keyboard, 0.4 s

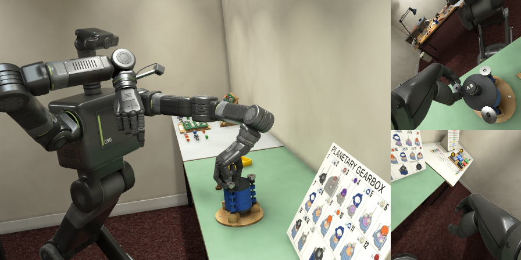R -182 275 1062, 0 100 0, 21 0 -98, 21, tips 15 22 124, 15 72 126, 6 44 74, -10 40 66, -22 39 59. L 50 489 1210, 0 100 -1, 99 0 11, 18, tips 16 -30 125, 24 -62 125, 6 -64 125, -10 -42 56, -22 -41 51. Base. Camera 628, -3 24 97, 99 12 0

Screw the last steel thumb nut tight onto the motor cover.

R> x1 L> r1 e1 x15
